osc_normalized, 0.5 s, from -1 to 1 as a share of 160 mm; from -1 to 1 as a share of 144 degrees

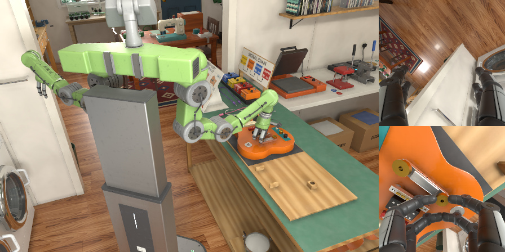R 421 -434 84, 2 14 -99, -99 14 0, 18, tips 19 -16 131, 18 18 131, -18 6 131, -18 -6 131. L 332 791 305, 49 23 -84, -87 19 -45, 126, tips 18 74 147, 18 -74 147, -18 -74 147, -18 74 147. Base. Camera -884 -552 966, 79 31 -52, 33 -94 -5

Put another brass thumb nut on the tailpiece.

[0.073, -0.068, -0.007, -0.002, -0.001, -0.413, 0.95, 0.000, 0.000, 0.000, 0.000, 0.000, 0.000, 0.000, 0.000, 0.000, 0.000, 0.000, 0.000, 0.000, 0.000, 0.000, 0.000, 0.000, 0.000, -1.00, 0.000, 0.000, 0.000, 0.000, 0.000, 0.000, 0.000, 0.000, 0.000, 0.000, 0.000, 0.000, 0.000, 0.000, 0.000]
